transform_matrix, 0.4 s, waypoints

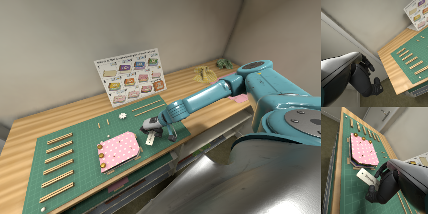R 375 -185 62, 1 0 -100, 79 61 0, 15, tips 17 26 107, 18 67 108, 6 43 64. L 362 417 406, 0 0 -100, -100 0 0, 13, tips 17 -27 107, 17 -67 108, 6 -44 74. Base. Head -37 47. Camera 122 -48 571, 54 -41 -73, -60 -80 0
right matrix: -0.614 0.789 0.006 0.375 0.789 0.614 -0.005 -0.185 -0.008 0.002 -1.000 0.062; gripper: 0.015; thumb: 0.017 0.026 0.107; index: 0.018 0.067 0.108; middle: 0.006 0.043 0.064
left matrix: 0.002 -1.000 -0.001 0.362 -1.000 -0.002 -0.002 0.417 0.002 0.001 -1.000 0.406; gripper: 0.013; thumb: 0.017 -0.027 0.107; index: 0.017 -0.067 0.108; middle: 0.006 -0.044 0.074
base: 0.000 0.000 0.000
head: -0.644 0.821

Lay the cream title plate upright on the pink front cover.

right matrix: -0.949 0.317 0.000 0.379 0.317 0.948 -0.006 -0.146 -0.001 -0.006 -1.000 0.072; gripper: 0.000; thumb: 0.018 0.036 0.104; index: 0.019 0.057 0.104; middle: 0.006 0.045 0.063
left matrix: -0.002 -1.000 -0.002 0.362 -1.000 0.002 -0.004 0.417 0.004 0.002 -1.000 0.406; index: 0.018 -0.067 0.108
base: 0.000 0.000 -0.001
